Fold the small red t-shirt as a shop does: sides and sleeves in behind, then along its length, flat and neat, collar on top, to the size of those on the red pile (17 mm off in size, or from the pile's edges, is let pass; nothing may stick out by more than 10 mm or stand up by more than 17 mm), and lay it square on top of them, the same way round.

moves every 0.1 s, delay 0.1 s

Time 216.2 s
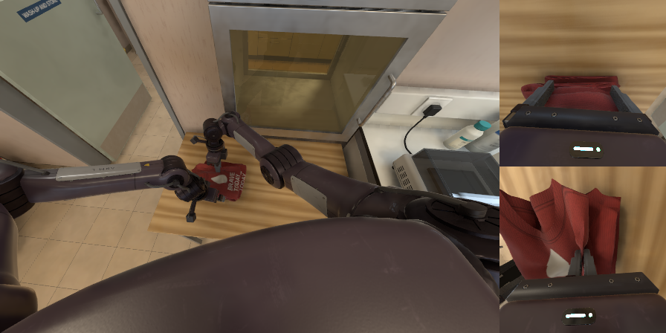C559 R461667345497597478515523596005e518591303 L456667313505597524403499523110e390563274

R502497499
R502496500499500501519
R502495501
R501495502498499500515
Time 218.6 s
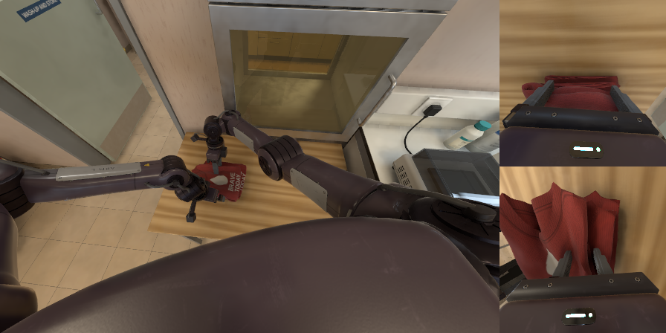C559 R461667346496596472514528595042e517586306 L456667313505597524403499523110e390563273

hold
hold
R502499498499500500500
hold
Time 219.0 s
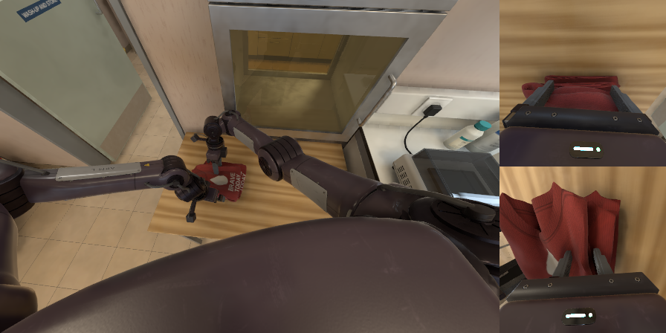C559 R461667346496596472514528595042e517586306 L456667313505597524403499523110e390563273

R502499498
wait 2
R502501498500501500500
R502502499
hold
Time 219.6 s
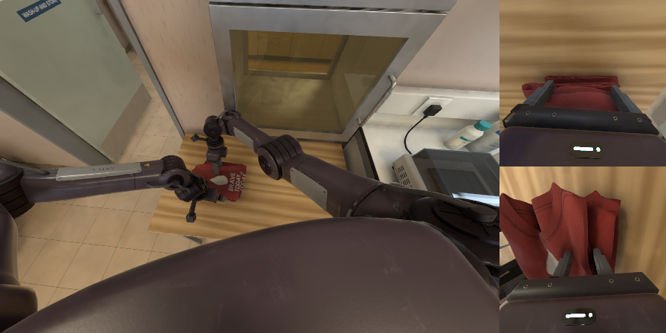C559 R461667346496596471514529595042e517585307 L456667313505597524403499523110e390563273

hold
hold
R502501497
R502502497
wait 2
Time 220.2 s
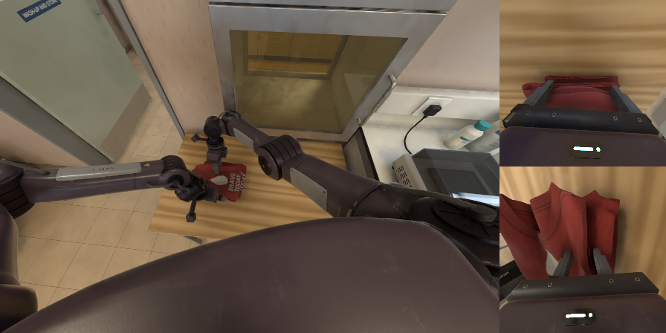C559 R461668346496596472515529595042e516585307 L456667313505597524403499523110e390563274

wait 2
R502501497500500500500
R502501498503499500500
R502501497505499499500
R502501497505500499500
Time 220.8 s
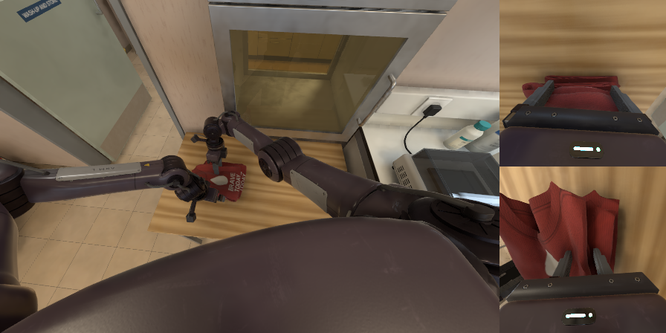C559 R461668346496597475514525596041e517586306 L456667313505597524403499523110e390563274

R502501497504500500497
hold
hold
R502501496499500500500
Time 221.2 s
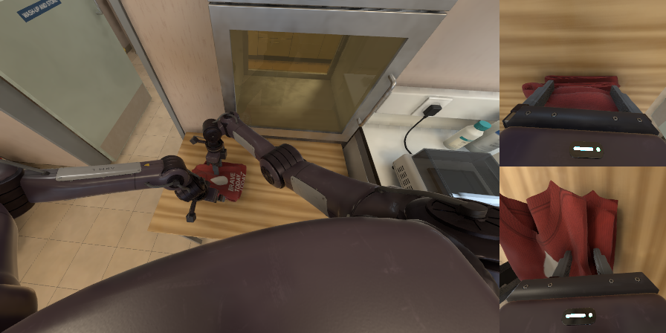C559 R461668346497598480514521597042e518591304 L456667313505597524403499523110e390563274

R502501496498500500493
hold
R501501495
R501500495499500500500
